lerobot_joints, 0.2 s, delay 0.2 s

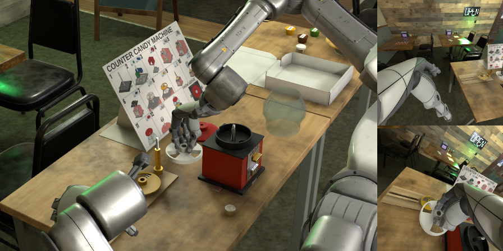R joints 112 43 -99 110 -109 72 -67, 575 -27 220, 4 10 -99, 96 -28 1, 17, tips 16 33 134, 26 65 135, 6 67 135, -11 61 131. L joints -3 78 43 105 -78 86 -148, 443 449 392, 8 -54 -84, -99 -14 0, 104, tips 9 10 133, 25 -112 135, 6 -113 135, -11 -113 131. Torso joints 654. Base. Camera -109 1046 1092, 45 -71 -54, -85 -53 0
{"right_j1.pos": 111.8, "right_j2.pos": 43.5, "right_j3.pos": -98.9, "right_j4.pos": 109.5, "right_j5.pos": -109.1, "right_j6.pos": 71.5, "right_j7.pos": -66.7, "right_grip.pos": 16, "right_thumb_x.pos": 15.7, "right_thumb_y.pos": 33.0, "right_thumb_z.pos": 133.8, "right_index_x.pos": 25.7, "right_index_y.pos": 65.0, "right_index_z.pos": 135.4, "right_middle_x.pos": 6.0, "right_middle_y.pos": 66.6, "right_middle_z.pos": 135.0, "right_ring_x.pos": -10.9, "right_ring_y.pos": 60.5, "right_ring_z.pos": 131.4, "left_j1.pos": -2.6, "left_j2.pos": 78.3, "left_j3.pos": 43.0, "left_j4.pos": 104.5, "left_j5.pos": -78.1, "left_j6.pos": 85.5, "left_j7.pos": -147.8, "left_grip.pos": 100, "left_thumb_x.pos": 8.8, "left_thumb_y.pos": 9.9, "left_thumb_z.pos": 133.1, "left_index_x.pos": 24.9, "left_index_y.pos": -112.4, "left_index_z.pos": 134.9, "left_middle_x.pos": 6.5, "left_middle_y.pos": -112.6, "left_middle_z.pos": 135.3, "left_ring_x.pos": -11.4, "left_ring_y.pos": -113.3, "left_ring_z.pos": 131.3, "t1.pos": 654.4, "forward.pos": 0.0, "left.pos": 0.0, "turn_left.pos": 0.0}

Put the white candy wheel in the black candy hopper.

{"right_j1.pos": 112.3, "right_j2.pos": 57.8, "right_j3.pos": -100.5, "right_j4.pos": 117.7, "right_j5.pos": -109.0, "right_j6.pos": 70.3, "right_j7.pos": -72.2, "right_grip.pos": 1, "right_thumb_x.pos": 14.7, "right_thumb_y.pos": 49.0, "right_thumb_z.pos": 128.8, "right_index_x.pos": 23.8, "right_index_y.pos": 54.8, "right_index_z.pos": 132.0, "right_middle_x.pos": 6.0, "right_middle_y.pos": 61.7, "right_middle_z.pos": 133.1, "right_ring_x.pos": -10.9, "right_ring_y.pos": 60.5, "right_ring_z.pos": 131.4, "left_j1.pos": -2.7, "left_j2.pos": 78.2, "left_j3.pos": 43.0, "left_j4.pos": 104.5, "left_j5.pos": -78.2, "left_j6.pos": 85.5, "left_j7.pos": -147.9, "left_grip.pos": 100, "left_thumb_x.pos": 8.8, "left_thumb_y.pos": 9.9, "left_thumb_z.pos": 133.1, "left_index_x.pos": 24.9, "left_index_y.pos": -112.5, "left_index_z.pos": 134.8, "left_middle_x.pos": 6.5, "left_middle_y.pos": -112.5, "left_middle_z.pos": 135.3, "left_ring_x.pos": -11.4, "left_ring_y.pos": -113.3, "left_ring_z.pos": 131.3, "t1.pos": 655.3, "forward.pos": 0.0, "left.pos": 0.1, "turn_left.pos": 0.0}
